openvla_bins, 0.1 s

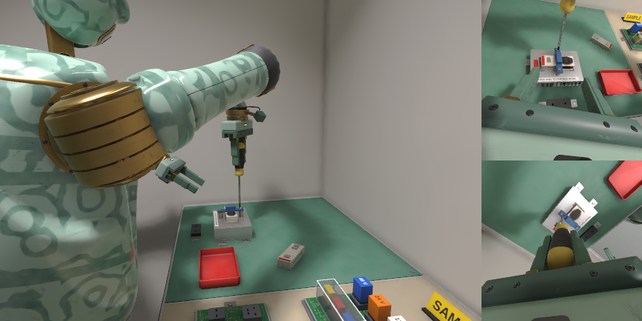R -5 -1 870, 3 98 19, -47 19 -86, 29. L -135 76 887, 84 55 0, -12 19 -97, 70. Base. Camera 388, -3 -98 -19

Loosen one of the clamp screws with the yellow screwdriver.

128 128 128 127 85 120 1 128 128 128 128 128 128 163 128 128 128
